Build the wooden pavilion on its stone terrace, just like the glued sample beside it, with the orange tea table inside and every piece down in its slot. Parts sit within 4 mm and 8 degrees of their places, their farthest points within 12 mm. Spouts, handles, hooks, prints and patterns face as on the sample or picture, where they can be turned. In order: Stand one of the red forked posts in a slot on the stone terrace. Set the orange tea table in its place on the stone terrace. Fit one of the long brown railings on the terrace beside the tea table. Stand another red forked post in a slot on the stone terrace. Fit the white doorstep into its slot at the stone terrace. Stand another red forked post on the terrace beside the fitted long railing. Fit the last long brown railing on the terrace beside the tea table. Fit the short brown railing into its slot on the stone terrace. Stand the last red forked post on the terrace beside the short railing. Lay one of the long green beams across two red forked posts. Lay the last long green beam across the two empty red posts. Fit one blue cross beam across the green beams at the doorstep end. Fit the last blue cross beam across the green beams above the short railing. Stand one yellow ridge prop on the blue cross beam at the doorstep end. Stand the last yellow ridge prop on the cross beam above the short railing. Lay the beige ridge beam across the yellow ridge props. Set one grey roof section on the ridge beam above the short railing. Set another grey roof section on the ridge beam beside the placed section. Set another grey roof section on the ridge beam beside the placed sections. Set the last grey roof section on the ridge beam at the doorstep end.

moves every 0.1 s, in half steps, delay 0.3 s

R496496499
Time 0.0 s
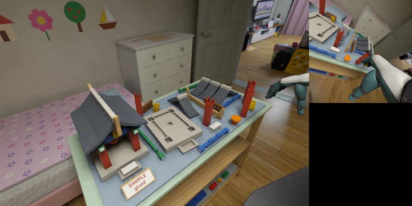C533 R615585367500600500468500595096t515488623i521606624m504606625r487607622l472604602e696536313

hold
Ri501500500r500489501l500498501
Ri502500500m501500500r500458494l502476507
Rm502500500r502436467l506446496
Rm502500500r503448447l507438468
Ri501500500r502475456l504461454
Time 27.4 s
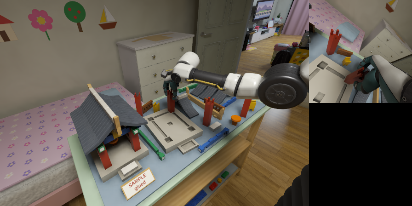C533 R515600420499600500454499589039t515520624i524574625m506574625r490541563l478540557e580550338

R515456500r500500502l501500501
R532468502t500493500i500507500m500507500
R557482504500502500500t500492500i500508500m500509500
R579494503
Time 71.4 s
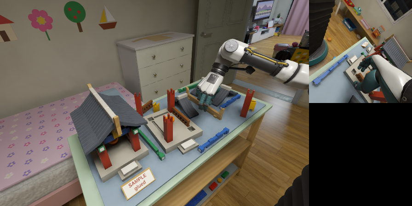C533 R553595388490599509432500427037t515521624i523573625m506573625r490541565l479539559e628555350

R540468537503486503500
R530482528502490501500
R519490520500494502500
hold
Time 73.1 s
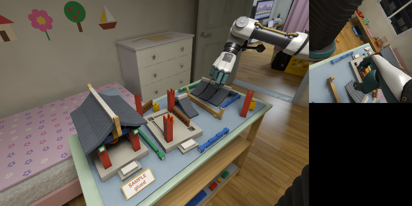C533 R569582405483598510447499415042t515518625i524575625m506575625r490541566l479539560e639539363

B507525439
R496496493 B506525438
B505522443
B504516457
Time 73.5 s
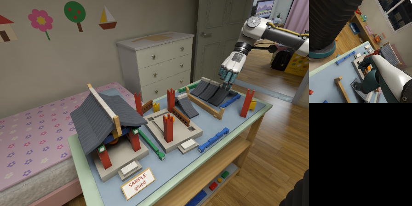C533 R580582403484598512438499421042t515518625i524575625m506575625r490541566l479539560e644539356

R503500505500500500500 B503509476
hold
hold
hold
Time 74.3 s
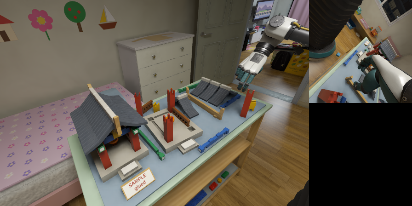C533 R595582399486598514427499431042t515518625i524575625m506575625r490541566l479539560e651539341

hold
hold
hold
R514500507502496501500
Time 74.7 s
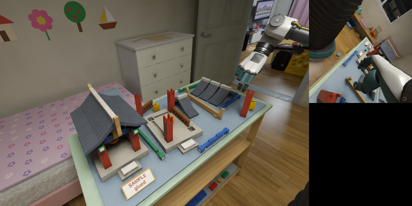C533 R594582398486598514427500431042t515518625i524575625m506575625r490541566l479539560e651539340

R531504517502490501500
R548508527503486503500
R555510531503482503500
R553512532505484503500
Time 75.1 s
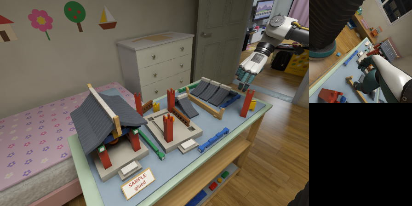C533 R596582400485598515428500430042t515518625i524575625m506575625r490541566l479539560e651539341

R544510526505486503500
R534508518505490503500
R524506513502492501500
R514502505
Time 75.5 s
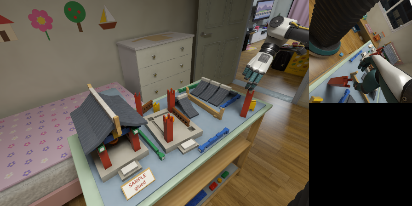C533 R607585406481597515437500423042t515518625i524575625m506575625r490541566l479539560e649536344

R504498499
hold
hold
hold
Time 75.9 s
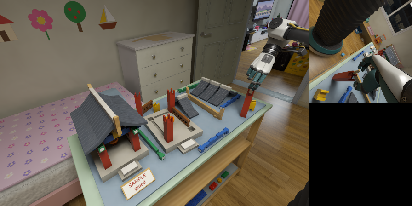C533 R611587409479597515441500420042t515518625i524575625m506575625r490541566l479539560e647535346

R497510497
R495524497
R495540495500498500500
R497548497
R497548497
R499540496
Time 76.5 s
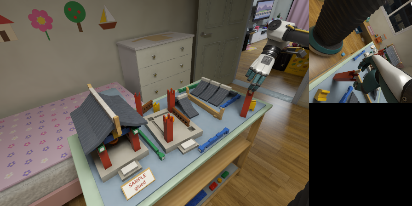C533 R611589409479597515440500420042t515518625i524575625m506575625r490541566l479539560e646536346

R499530496
R501520496
R499508496
hold
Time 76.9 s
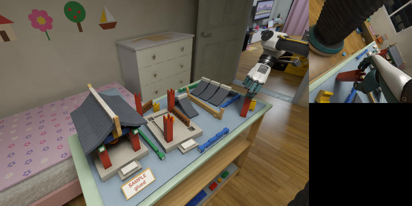C533 R610599409479597515441499419042t515518625i524575625m506575625r490541566l479539560e640538346

hold
Rt500506500i500496500m500496500
hold
Rt500506499i500496500m500496500
Rt500505499i500496500m500496500
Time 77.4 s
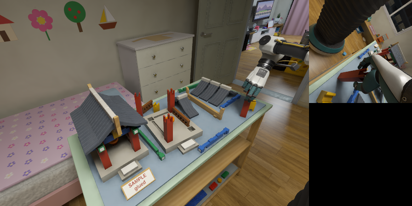C533 R610603409479597515441500419042t515518625i524575625m506575625r490541566l479539560e638539347

Rt500504500i500496500m500496500
Ri500496500m500496500
Rt500502500i500496500m500496500
Rt500498500i500496500m500496500
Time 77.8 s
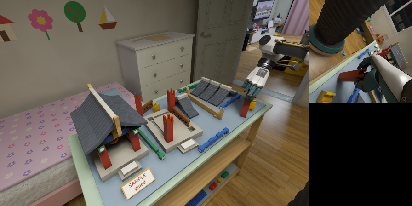C533 R610603409479597515441500419030t515525624i524570625m506570625r490541566l479539560e638539347

Rt500503499i500499500m500499500
Rt501513497i499497499m500497498r500500498l500500498
Rt502522494i499494498m500494497r500500497l501500497
Rt502522493i499491497m500491496
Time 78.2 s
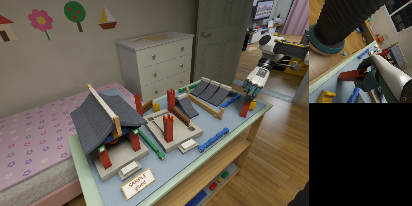C533 R610603409479597515441500419026t515526624i524566625m506566625r490541566l479539560e638539346

Ri499489497m499490496r500500497l501501497
R499492496t501519494m499489496r500500497
R499486496l500500498
R500476498r500500497l500500498
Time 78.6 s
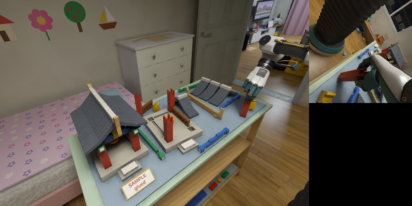C533 R610603409479597515441500419023t515529624i524567625m507567625r490541564l479539557e638539346

R500470498
R499466496r500501497l500501498
R500468494
R501478496
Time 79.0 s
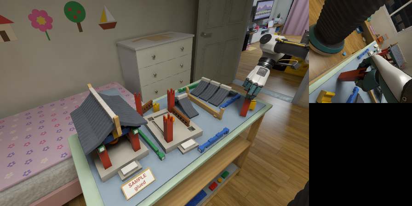C533 R610601409479597515441500419022t515529624i524566625m506566625r490540561l479540555e639539346

Rr499501498l500501498
hold
hold
R480490486500504500500
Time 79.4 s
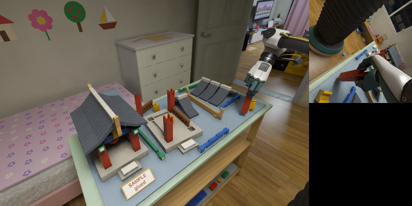C533 R610596409479597515441500419022t515529624i524566625m506566625r490541558l479541553e642538346

R459486475500508500500
R436484460500512498500
R422484452498514499500
R410486446498516500500
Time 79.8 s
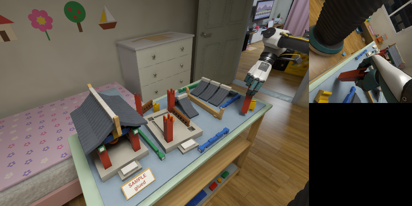C533 R609595408479597515440500420022t515529624i524566625m506566625r490542556l478541551e643538345

R404488446498516500500
R400490449498516500500
R398490454498518500500
R397490458499518502500
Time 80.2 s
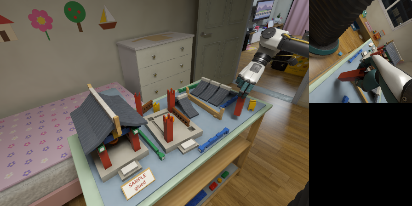C533 R594593400482597516433500426022t515529624i524566625m506566625r490542556l478541551e645544339

R396490464500518502500
R393492469500516502500
R391494470500516500500
R396494471500516500500
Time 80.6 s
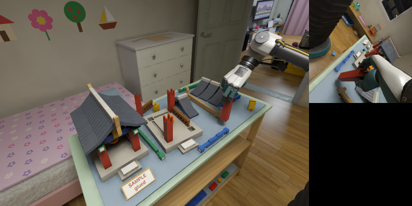C533 R574591391484597517424499435022t515529624i524566625m506566625r490542556l478541551e637552333

R402494473502516500500
R414498478502514501500
R430502485502510501500
R451506492502508501500
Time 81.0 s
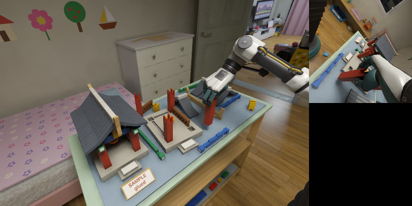C533 R552591385485597519417498444022t515529624i524566625m506566625r490542556l478541551e617560327

R466508494
R483504496500502500500
hold
hold
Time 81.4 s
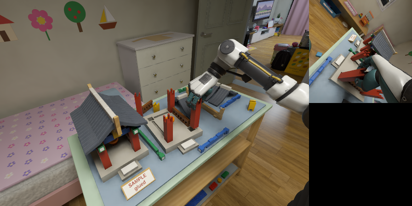C533 R537592383486597521413498451022t515529624i524566625m506566625r490542556l478541551e602561321

hold
hold
hold
R501496498
hold
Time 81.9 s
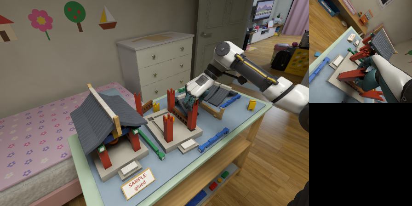C533 R535593382487597521413498451022t515529624i524566625m506566625r490542556l478541551e600561320

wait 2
R499500496
R499504496
R499508494
R499508496
R499508496
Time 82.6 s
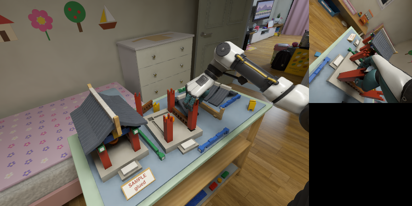C533 R535593382487597521413498451022t515529624i524566625m506566625r490542556l478541551e600561320

R500508498
R500508498
R501510498
R501512498
